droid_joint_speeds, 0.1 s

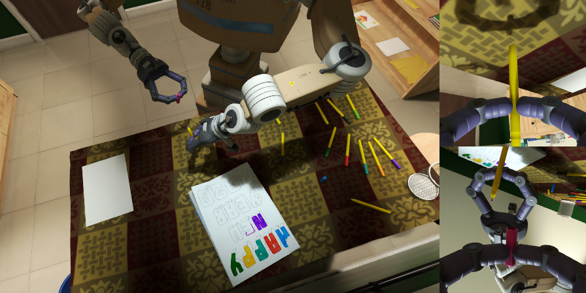R joints 67 28 -62 106 -36 -6 -31, 450 58 207, 26 92 -29, -95 20 -23, 3, tips 0 -11 129, 0 8 130. L joints 89 32 -78 76 -65 20 -43, 503 112 116, 7 -66 -75, 100 2 8, 2, tips 0 11 131, 0 -8 132. Torso joints 380. Camera 753 387 734, -37 -27 -89, -48 88 -6

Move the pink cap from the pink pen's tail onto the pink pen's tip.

[0.01, -0.16, -0.20, -0.29, 0.22, 0.45, -0.87, 1.00, 0.000, 0.000, 0.000, 0.000, 0.000, 0.000, 0.21, -0.04, -0.30, 0.12, 0.01, 0.06, -1.02, 1.00, 0.000, 0.000, 0.000, 0.000, 0.000, 0.000, 0.006]
